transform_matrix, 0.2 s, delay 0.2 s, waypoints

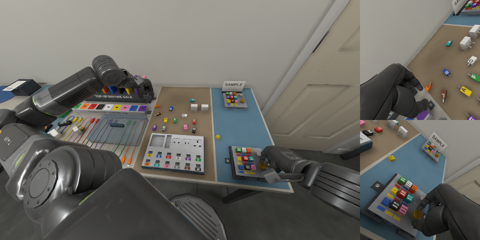R 389 -79 43, 0 0 -100, 86 51 0, 8, tips 15 31 125, 15 63 126, 6 45 66, -10 41 59, -22 40 54. L 359 463 123, 0 0 -100, -98 -20 0, 10, tips 15 -29 124, 15 -65 125, 7 -43 74, -10 -40 66, -21 -39 60. Base. Head 37 46. Camera 111 50 500, 47 42 -78, 60 -80 -7
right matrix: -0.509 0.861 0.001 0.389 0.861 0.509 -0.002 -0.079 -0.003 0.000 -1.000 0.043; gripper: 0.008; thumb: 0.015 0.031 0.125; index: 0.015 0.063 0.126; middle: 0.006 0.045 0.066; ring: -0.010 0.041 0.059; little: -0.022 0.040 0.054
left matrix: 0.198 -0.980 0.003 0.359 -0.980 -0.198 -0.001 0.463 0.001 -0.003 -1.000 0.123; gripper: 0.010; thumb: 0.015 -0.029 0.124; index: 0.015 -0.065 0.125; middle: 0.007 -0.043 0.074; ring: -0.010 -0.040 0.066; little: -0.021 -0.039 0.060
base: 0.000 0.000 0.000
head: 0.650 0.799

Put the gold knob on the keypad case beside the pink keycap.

right matrix: -0.509 0.861 0.002 0.389 0.861 0.509 -0.002 -0.079 -0.003 0.000 -1.000 0.041; gripper: 0.012; thumb: 0.015 0.028 0.125; index: 0.015 0.067 0.126; little: -0.021 0.040 0.055
left matrix: 0.185 -0.983 -0.003 0.359 -0.983 -0.185 -0.004 0.463 0.003 0.003 -1.000 0.123; index: 0.015 -0.065 0.126; middle: 0.007 -0.044 0.073; little: -0.022 -0.039 0.060
